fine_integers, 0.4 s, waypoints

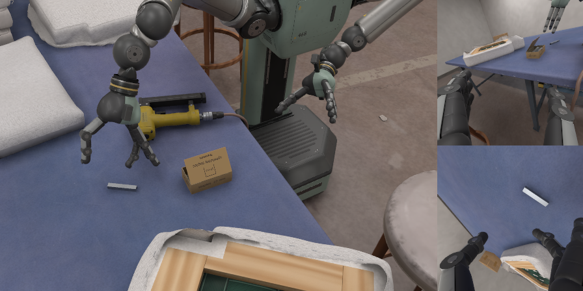R 481 -833 126, 35 -46 -82, 11 88 -45, 79, tips 0 -49 145, 23 102 129, 0 47 147, -23 101 131. L 481 -299 57, 57 -81 -16, -80 -50 -32, 126, tips 0 76 145, 23 -74 147, 0 -74 147, -23 -74 147. Camera 1179 -935 812, -63 34 -70, 47 88 0
48070,-83273,12554,373,26842,-6776,7881,0,-4902,14518,2303,10231,12929,0,4750,14708,-2303,10108,13058,48114,-29875,5710,16996,-12853,17218,12610,0,7574,14509,2303,-7407,14654,0,-7407,14654,-2303,-7407,14654

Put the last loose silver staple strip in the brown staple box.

45905,-82216,8558,5882,28296,-2666,7999,0,-5030,14513,2303,10215,12937,0,4781,14708,-2303,10299,12867,48108,-29909,5704,17115,-12794,17163,12610,0,7575,14485,2303,-7409,14653,0,-7409,14653,-2303,-7409,14653
